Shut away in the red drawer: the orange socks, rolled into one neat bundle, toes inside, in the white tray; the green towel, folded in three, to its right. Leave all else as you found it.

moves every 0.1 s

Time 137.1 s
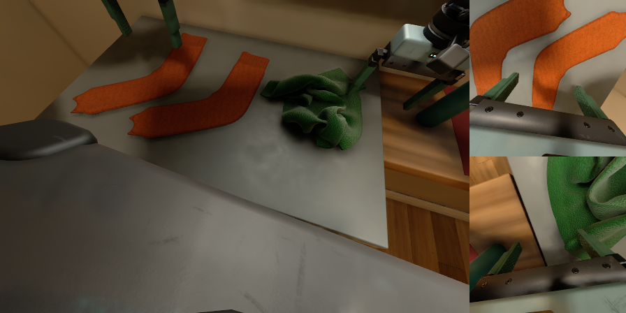C566 R581572318500600500406500535110e615528250 L456552340500600501407500536110e389513307 E521566

hold
E490493
E466478
E438460
E423450
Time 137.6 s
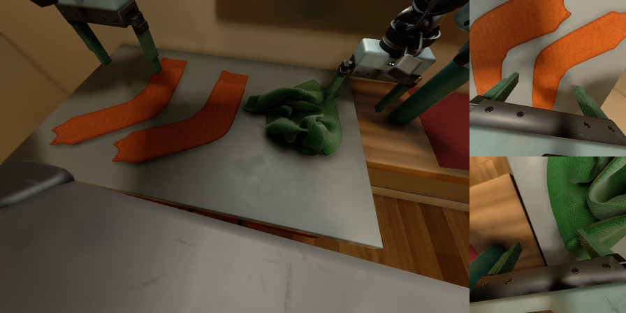C560 R566573328500600500402500520110e612530266 L440553330500600501402500521110e379514287 E512560

E430454
E455470
hold
hold
hold
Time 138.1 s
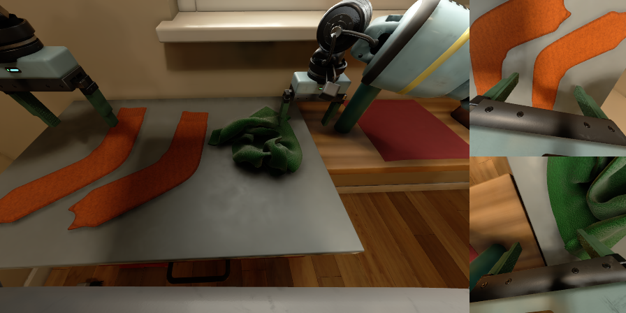C552 R546576337500600500400500500110e603532286 L422556314500600501400500501110e370517259 E500552

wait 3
R500499500 L500499500
R500495500e499500500 L500496500e500504502
R500489500e499497499 L500490500e500505504
R500484500e498492499 L500484499e500501505
R500479500e497487498 L501479499e502495504
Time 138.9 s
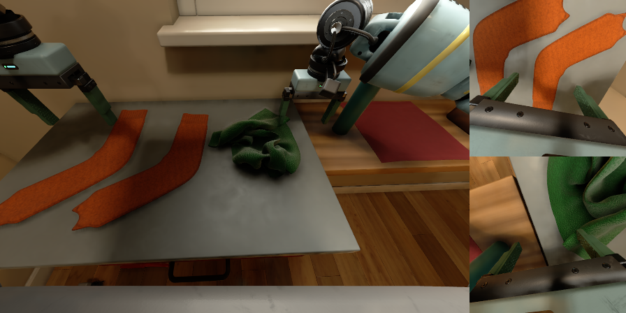C552 R546575338500600500400500499110e602534287 L422554315500600501400500500110e370521262 E500552

R500477500e497485498 L501477500e503493504
R500479500e498485498 L500479500e502494504
R500480500501500500500e498484498 L500481500501500500500e502491502
R500481500e498484498 L500481500e502488501
R500480500e497483498 L500480500e503487502
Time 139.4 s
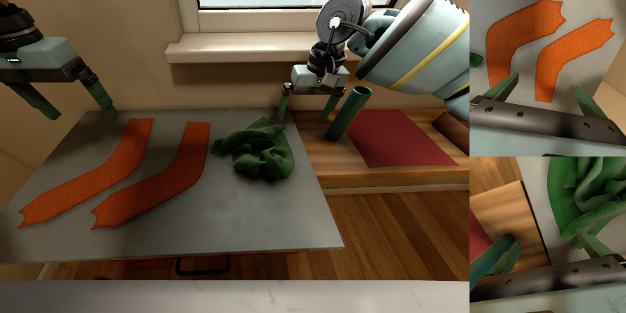C552 R546573341500600501400500500110e601536289 L422553317500600502400500500110e372527266 E500552

R500480500e497481498 L500480501e503486502
R500479500e498480498 L500480500e502484501
R500479500e497480498 L500479500e503485501
R500477500e497479498 L500477500e504485502
R500477500e497479498 L500478500e503484502
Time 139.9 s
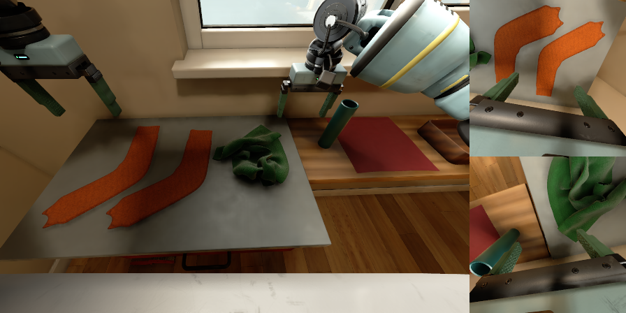C552 R546573345500600501400500500110e599537291 L422553321500600502400500500110e373531270 E500552

R500477500e497479498 L500478500e503484501
R500478500e497479498 L501477500e504484501
R500479500e497479497 L500478500e504484501
R500479500e497478497 L500479500e503483500
R500479500e497479497 L500480500e503482499
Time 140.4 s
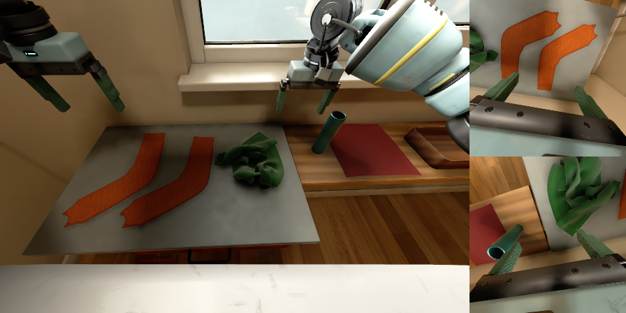C552 R546574349500600501400500500110e597538294 L422554325500600502400500500110e375534275 E500552

R500483500e497481497 L500483500e502482498
R500488500e497484497 L500488500499500500500e502484497
R500495500499500500500e497489497 L500494501e501488497
R500500500e498497499 L500500501
R500503500
